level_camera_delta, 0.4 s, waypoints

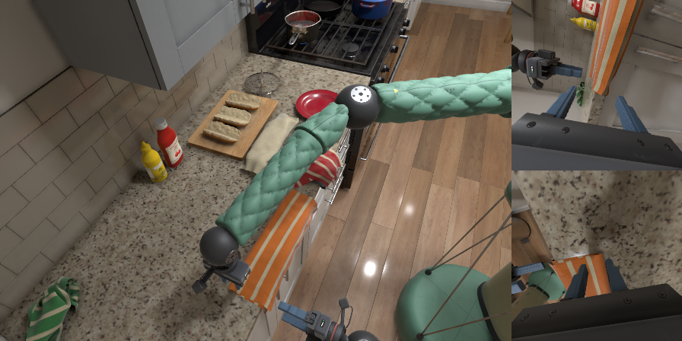R -138 880 348, 0 100 0, -88 0 47, 34. L 3 924 276, -87 10 47, 9 99 -5, 72. Base. Camera 1366, -6 76 64, 100 8 0

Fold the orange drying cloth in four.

R500535500501500500500 L500500501500500500500 B500500500
